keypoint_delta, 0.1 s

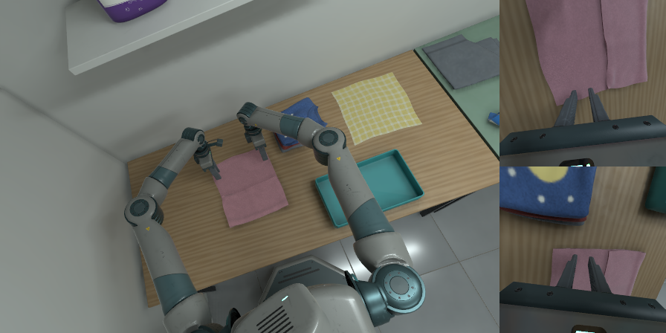R -169 1146 517, 7 97 -24, 29 -25 -92, 28. L -384 1145 440, 7 97 -23, 29 -24 -93, 28. Base. Camera 1207, -19 91 37, 98 20 0

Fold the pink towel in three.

R491501511496500516496506515 L490502514497507513496501514 B500500500
